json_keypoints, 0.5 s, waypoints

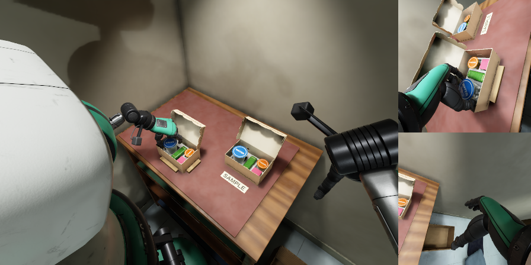R 510 -81 296, 0 0 -100, 100 0 0, 96, tips 15 -12 123, 21 106 124, 4 106 125, -13 107 122, -28 104 102. L 273 399 68, 3 14 -99, -94 34 2, 41, tips 16 -8 124, 15 -84 126, 7 -44 67, -10 -41 59, -21 -40 54. Base. Camera 180 -144 687, 26 63 -73, 89 -45 -7
{"right": {"points": [509.9, -80.6, 415.8, 451.9, -80.6, 295.9, 567.9, -80.6, 295.8], "thumb": [14.9, -12.0, 123.1], "index": [21.1, 105.6, 124.2], "middle": [3.9, 106.3, 125.3], "ring": [-12.6, 106.7, 121.6], "little": [-28.2, 104.4, 102.2]}, "left": {"points": [268.8, 381.4, 186.6, 244.4, 409.1, 68.5, 301.5, 388.5, 67.5], "thumb": [16.0, -8.4, 124.4], "index": [14.8, -83.8, 125.6], "middle": [6.5, -44.5, 66.7], "ring": [-10.3, -41.3, 59.1], "little": [-21.4, -40.4, 53.6]}, "base": [0.0, 0.0, 0.000]}

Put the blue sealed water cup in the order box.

{"right": {"points": [509.9, -80.5, 415.9, 451.9, -80.5, 295.9, 567.9, -80.5, 295.9]}, "left": {"points": [270.2, 383.2, 240.5, 243.8, 411.0, 122.6, 301.8, 388.7, 120.7], "thumb": [15.1, -7.9, 124.4], "index": [14.8, -84.0, 125.6], "middle": [6.6, -44.5, 66.6], "ring": [-10.5, -41.3, 59.7], "little": [-20.8, -39.7, 54.1]}, "base": [-0.1, 0.1, 0.000]}
